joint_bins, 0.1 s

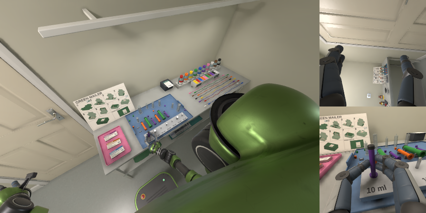R joints -5 -26 82 136 -42 -54, 447 -166 63, 99 -12 -1, -12 -99 0, 7, tips 0 -13 144, 12 11 146, -12 11 146. L joints 34 -12 143 0 -80 0, 467 483 388, 83 56 0, 0 0 -100, 126, tips 0 75 145, 12 -74 147, -12 -74 147. Torso joints 750. Base. Head -33 52. Camera 95 -41 899, 52 -34 -78, -55 -84 0

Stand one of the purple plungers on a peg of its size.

128 128 127 128 128 128 0 128 128 128 128 128 128 128 128 128 128 128 128 128 128 128 255 128 128 128 128 128 128 128 128 128 128 128 128 128 128 128
